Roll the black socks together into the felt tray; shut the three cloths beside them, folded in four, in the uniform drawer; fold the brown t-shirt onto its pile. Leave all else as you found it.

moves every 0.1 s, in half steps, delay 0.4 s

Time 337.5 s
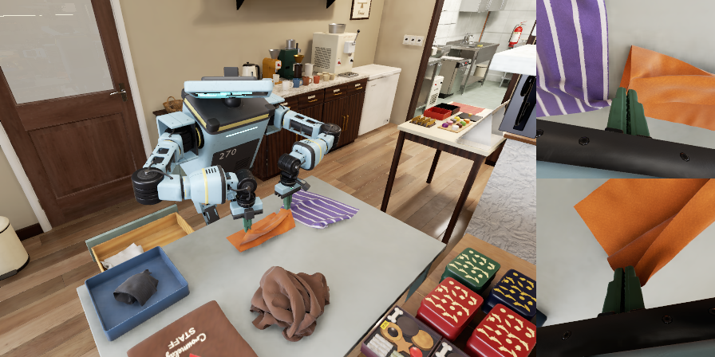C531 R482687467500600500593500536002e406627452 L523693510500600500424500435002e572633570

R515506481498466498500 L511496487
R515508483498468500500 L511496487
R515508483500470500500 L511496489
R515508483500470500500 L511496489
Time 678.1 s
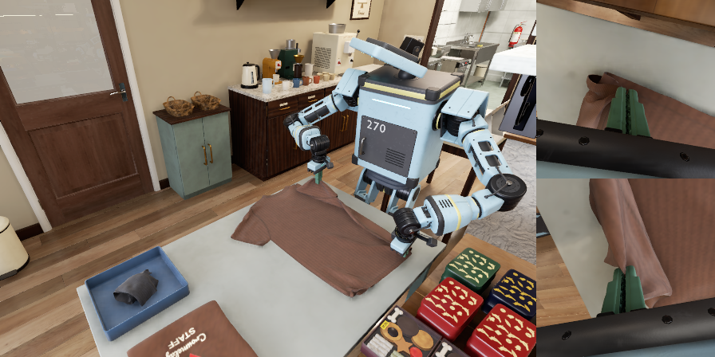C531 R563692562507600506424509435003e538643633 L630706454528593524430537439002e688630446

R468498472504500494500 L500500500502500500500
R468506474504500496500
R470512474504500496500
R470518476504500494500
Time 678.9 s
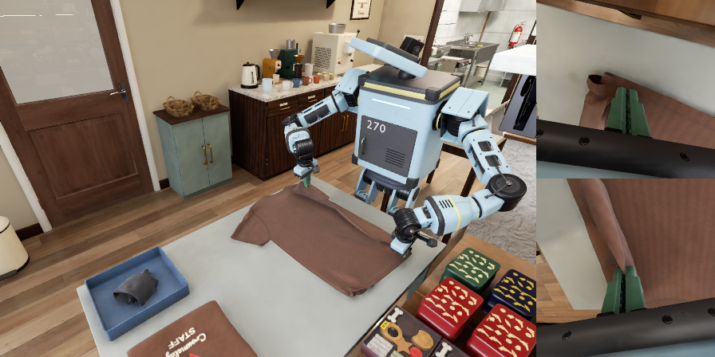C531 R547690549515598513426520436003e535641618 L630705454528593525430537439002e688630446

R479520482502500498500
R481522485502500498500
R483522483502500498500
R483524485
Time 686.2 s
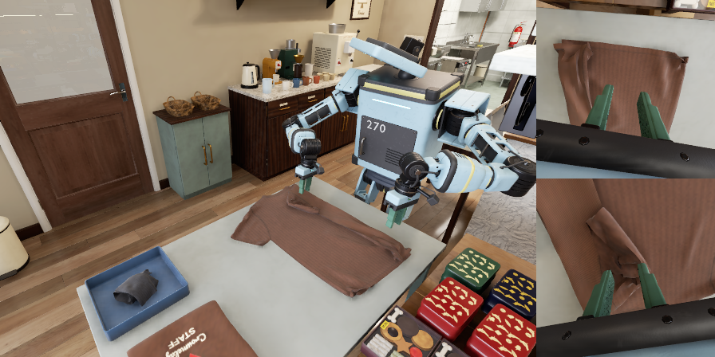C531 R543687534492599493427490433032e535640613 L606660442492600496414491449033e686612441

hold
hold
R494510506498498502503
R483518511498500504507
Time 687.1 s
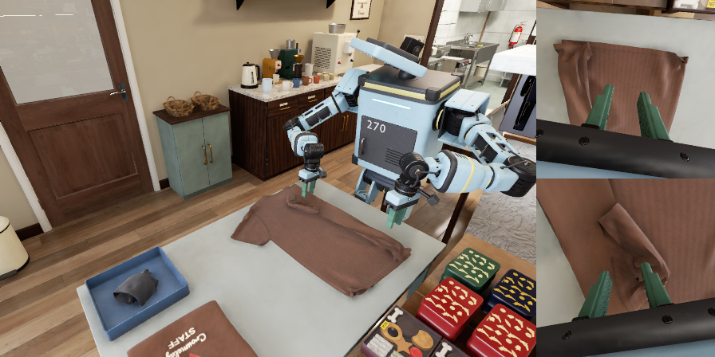C531 R547694538492599493424490435039e537644617 L606660442492600496414491449033e686612441

R498522502
R500522500
R500520500
R500518500
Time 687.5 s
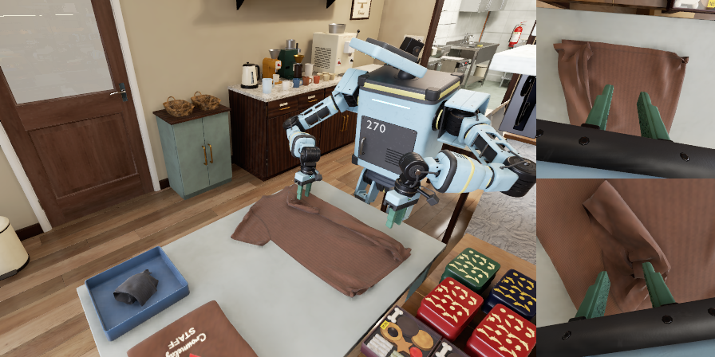C531 R542700541489599490425485436044e537644623 L606660443492600496414491449033e686612441

R500516500
R502514500
R502510500
R500506500
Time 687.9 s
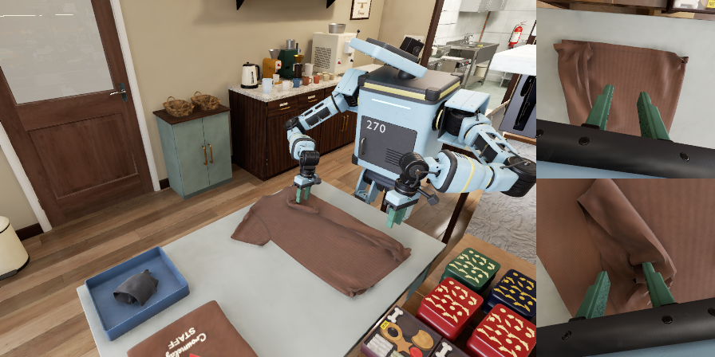C531 R542705541488599490425485436044e538645623 L606660442492600496414491449033e686612441

hold
hold
hold
R500500500500500500493
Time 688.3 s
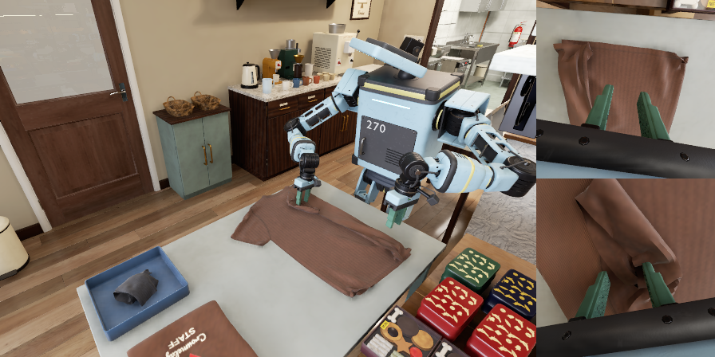C531 R542708541488599490425485436044e539646623 L606660442492600496414491449033e686612441

R500500498500500502487
R498500498
R498500498498500500494
R498502500498500500500
R500502500500500502494
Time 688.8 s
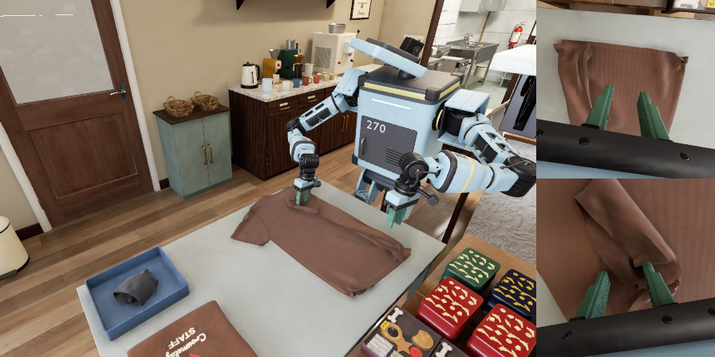C531 R542708541488599490425484436031e539646623 L605660442492600496414491449033e686612441

R500502500500500502500
R500500498498500500494
R498500500
R498502500500500502495
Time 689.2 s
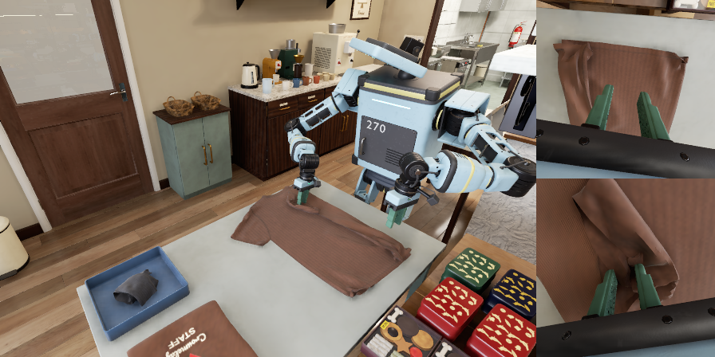C531 R541708541487599489425483436019e539646623 L605660442492600496414491449033e686612441

hold
R500502498500500502495
hold
R498500500498500500500
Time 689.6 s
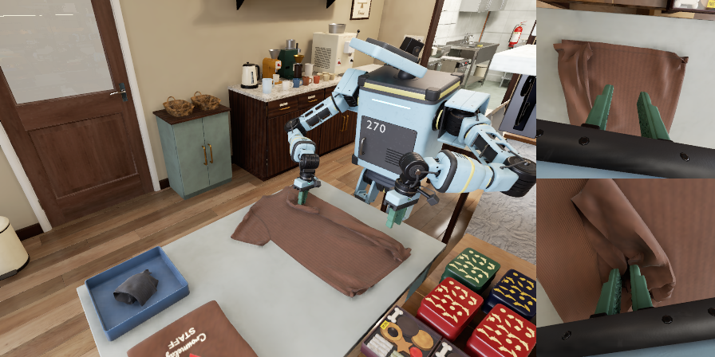C531 R541708541487598488425482436007e539647623 L605660442492600496414491449033e686612441

hold
hold
hold
hold
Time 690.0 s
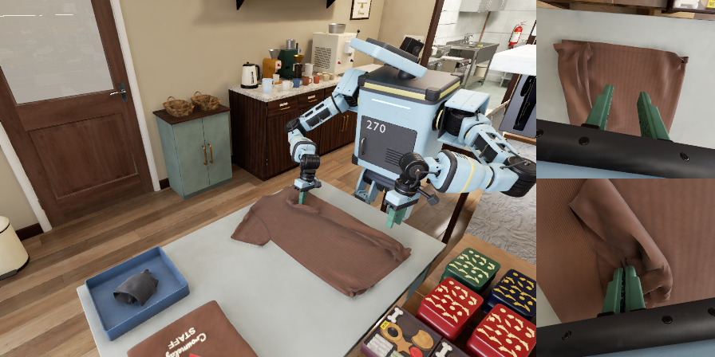C531 R541708540486598488425481436002e539647623 L606660442492600496414491449033e686612441

R498492498502500498500
R494480494504500496500
R491470491506500494500
R489468491507500492500
R487466489507500490500
R487468487507500490500
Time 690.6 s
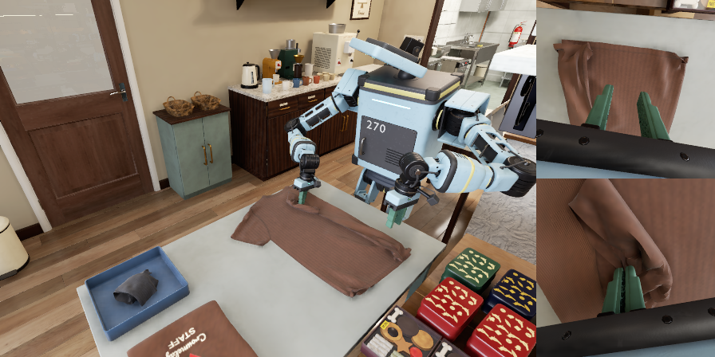C531 R541708540486598488425482436002e539646623 L606660442492600496414491449033e686612441

R485474487507500492500
R483482487506500494500
R479492482504500496500
R480498478502500496500
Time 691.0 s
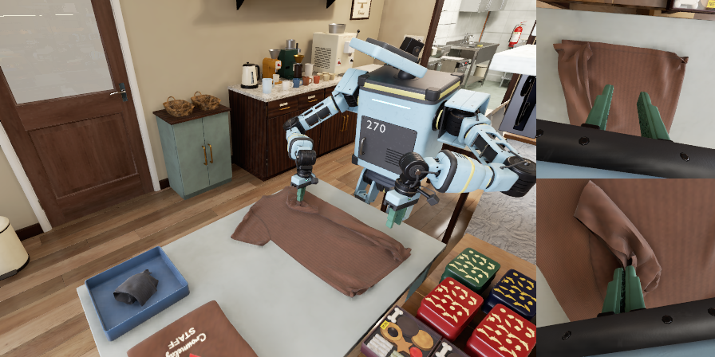C531 R538701538492599493425489435002e537644619 L606660442492600496414491449033e686612441

R478500476502500498500
R476500476502500498500
R480500478
R483500481
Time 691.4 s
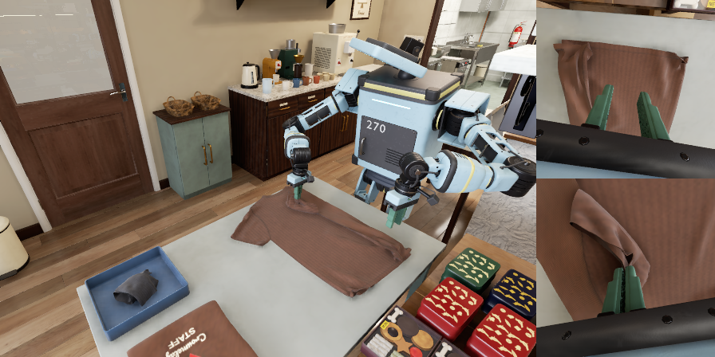C531 R534697534497600497424496435002e535641612 L606660442492600496414491449033e686612441

R491500489500500500500
hold
hold
hold
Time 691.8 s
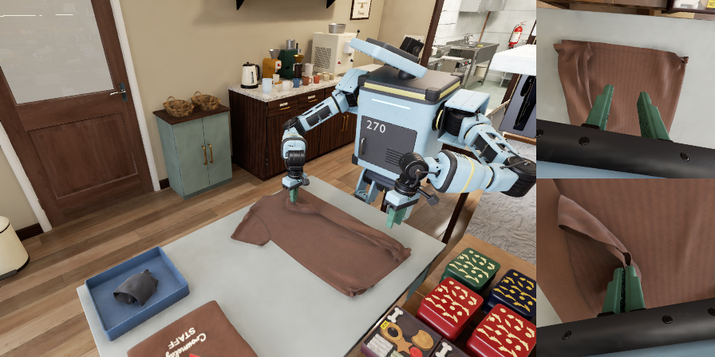C531 R529697529498600499424498435002e536640607 L605660442492600496414491449033e686612441

hold
R500502500
R492504495
R485508489
R479510484
R475514484
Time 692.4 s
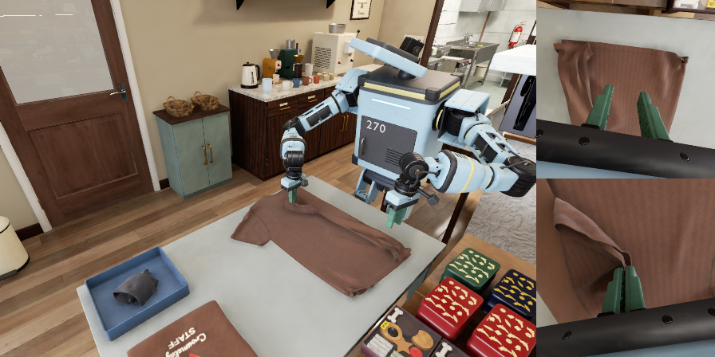C531 R529697529498600499424498435002e536640606 L605660442492600496414491449033e686612441

R475514484
R477514484
R479516488
R483520491
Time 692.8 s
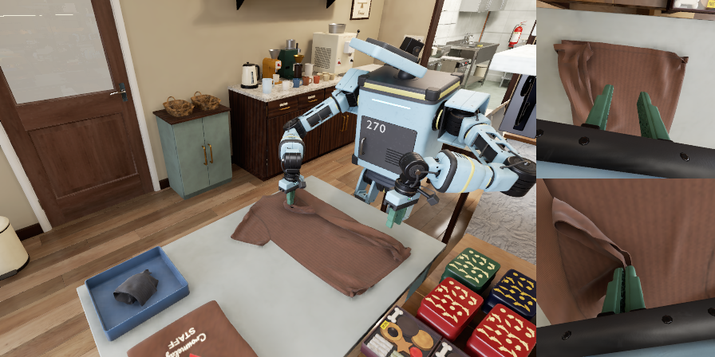C531 R526698527499600499424498435002e536640604 L606660442492600496414491449033e686612441

R484520493
R486520493
R488516493
R492514495
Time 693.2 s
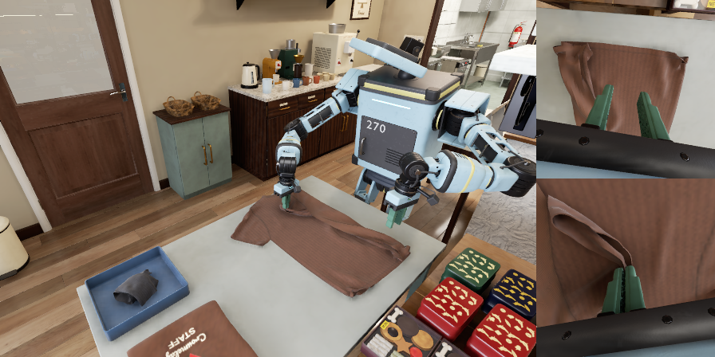C531 R521702523499600499424498435002e537640599 L606660442492600496414491449033e686612441

R496508498
hold
hold
hold
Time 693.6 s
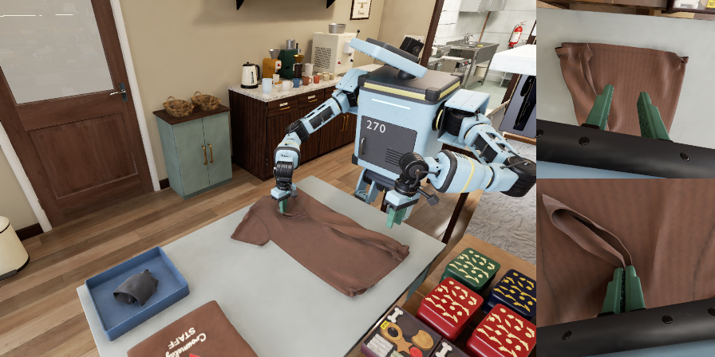C531 R518706522499600499424498435002e538641596 L606660442492600496414491449033e686612441

hold
R498500500500500500515 L496500498500498502500
R498498500500500500514 L492500493498498502500
R498498498 L489500491498498502500
R498498498500500500508 L487500491498498502500
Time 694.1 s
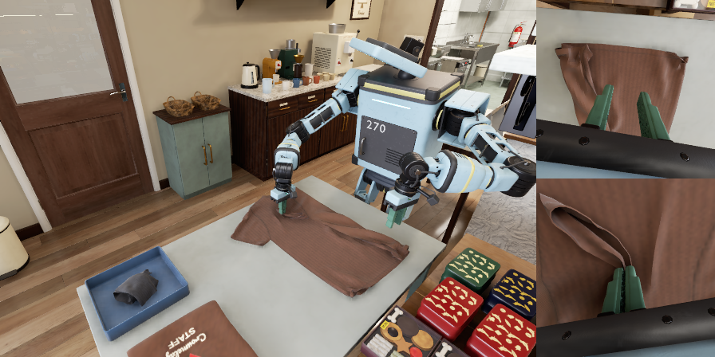C531 R517707521498600499424498435002e539641596 L606660442492600496414491449033e686612441

R498498498 L487500491498498504500
R498496498 L485498489498496504500
R496490496 L483500487498496504500
R494482494498500502503 L481500487498496504500
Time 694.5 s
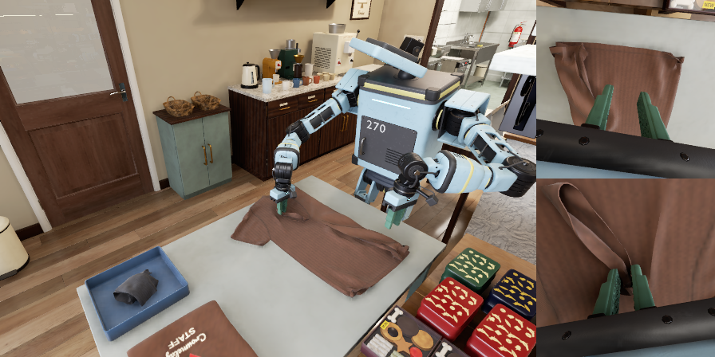C531 R517707521498600499424498435019e539641596 L604660441491599494415489448033e686612441

R490470493498500504500 L481500487498496504500
R488460493496500504500 L479498486496496504500
R489456489496500506500 L479498484496496504500
R487458489496500506500 L479500484498496506500
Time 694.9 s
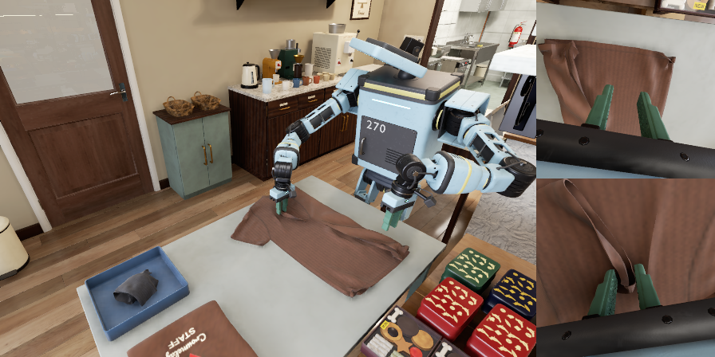C531 R516705520498600498424498435027e539640595 L600659438489599493417486446033e683612441

R485456487496496506500 L479500484498494506500
R485454487496490506503 L479500484496494504503
R483452485496486506500e488472497 L477500484496496504500
R481450483495484508500e488468495 L479500484496496506500
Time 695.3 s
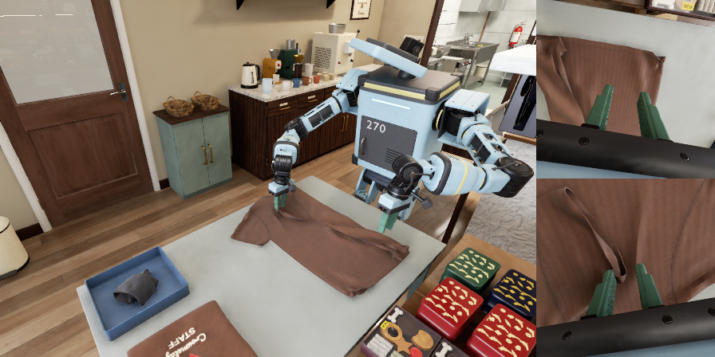C531 R514696518494600495424493435027e537637596 L596659435486598490419483444033e680613441

R480446478493482508500 L479500484496496506500
R480444478493480508500 L481500487498496504500
R480446478493480510500 L481500487498496504500
R480446478493480510500 L481498487498496504500
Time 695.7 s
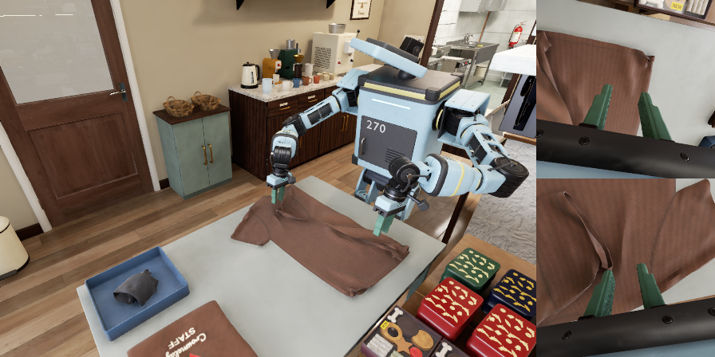C531 R510684515489599491432486428030e534631595 L590659431482597486423478441036e677613442

R480448478493480510500 L483500489498496504500
R482450479493480510503 L485500489496498504500
R483456481493482508500 L487500489498498504500e494494500
R485460483495484508500 L489500491498498502500
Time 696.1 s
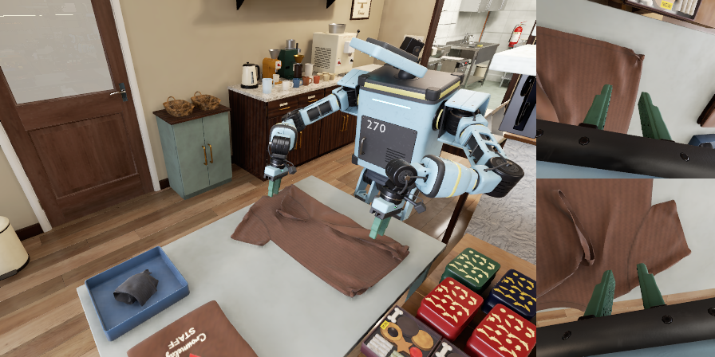C531 R505672510485598484444478420030e532625594 L586659428480597484425475439036e673613443

R489470487496488506500 L490500493498498502500
R491476489496490506500 L492500495
R494486496 L496500498500498502500
hold
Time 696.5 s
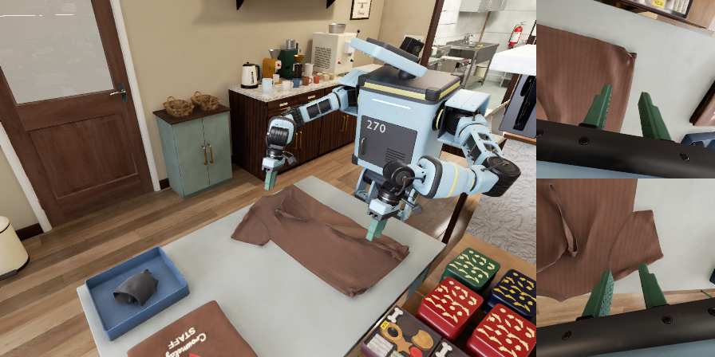C531 R501662506482596477458472414033e531620592 L583659426478596482427472438036e671613443

R500500500
hold
B501500500
B509500501
